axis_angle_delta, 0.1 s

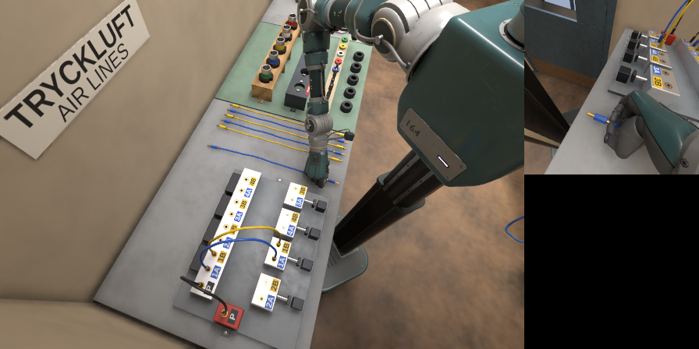R 79 -161 -3, -34 22 -92, 71 70 -10, 0, tips 18 37 107, 19 54 107, 7 43 71, -10 40 62, -21 39 56. Base. Camera 476 132 821, -20 -43 -88, -92 40 2

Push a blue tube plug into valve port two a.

position: -0.1 -0.1 1.6; rotation: -0.60 0.80 0.07 0.1; thumb: 0.1 1.0 -0.5; index: 0.2 -0.7 -0.4; middle: 0.0 0.0 -0.2; ring: 0.0 0.0 -0.2; little: 0.1 0.1 -0.2
base: 0.0 0.0 0.0
